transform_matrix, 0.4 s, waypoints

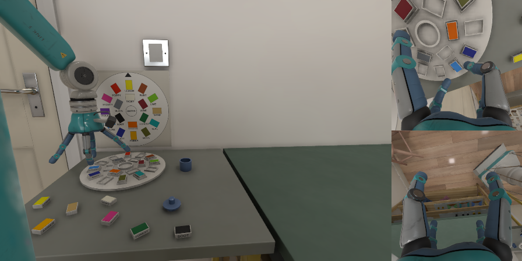R 360 -454 255, 0 0 -100, 0 100 0, 126, tips 0 -73 123, 72 0 123, 0 72 123, -72 0 123. L 229 607 49, 0 0 -100, -32 -95 0, 38, tips 0 26 123, 93 0 111, 0 -26 123, -88 0 115. Base. Head 49 15. Camera 138 70 246, 64 73 -25, 75 -66 0
right matrix: -1.000 0.000 -0.002 0.360 0.000 1.000 0.000 -0.454 0.002 0.000 -1.000 0.255; gripper: 0.126; thumb: 0.000 -0.073 0.123; index: 0.072 0.000 0.123; middle: 0.000 0.072 0.123; ring: -0.072 0.000 0.123
left matrix: 0.948 -0.318 0.001 0.229 -0.318 -0.948 0.001 0.607 0.001 -0.001 -1.000 0.049; gripper: 0.038; thumb: 0.000 0.026 0.123; index: 0.093 0.000 0.111; middle: 0.000 -0.026 0.123; ring: -0.088 0.000 0.115
base: 0.000 0.000 0.000
head: 0.851 0.256

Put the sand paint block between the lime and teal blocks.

left matrix: 0.948 -0.318 0.000 0.229 -0.318 -0.948 -0.001 0.607 0.001 0.000 -1.000 0.070; gripper: 0.039; index: 0.096 0.000 0.109; ring: -0.096 0.000 0.109
